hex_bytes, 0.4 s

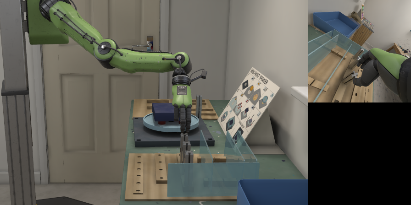R 110 461 1379, 0 100 0, -5 0 -100, 40, tips 15 19 125, 23 74 126, 7 74 125, -10 40 66. Base. Camera 627, 0 27 96, 100 -1 0

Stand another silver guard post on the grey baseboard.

7FE7F99557FC7F074D94C800800800800800800800800800800800800800800800
